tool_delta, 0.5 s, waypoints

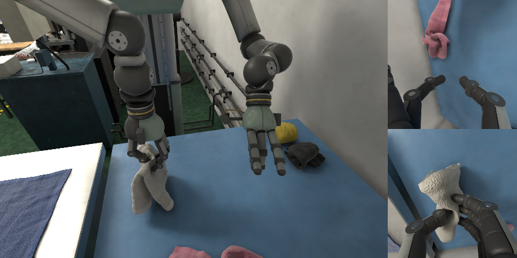R -122 396 365, 1 100 -8, 100 0 8, 7, tips 0 -8 141, 23 8 144, 0 16 146, -23 9 144. L 148 380 329, -4 79 -61, 6 61 79, 24, tips 0 22 145, 23 -103 129, 0 -20 146, -23 -102 129. Base. Camera 1378, -1 62 78, 100 2 0

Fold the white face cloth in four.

R516479456500495506493t500515493i500494497m500486495r500493497 L500500500500500500499t500501500i500500500m500500501r500500500 B500500500
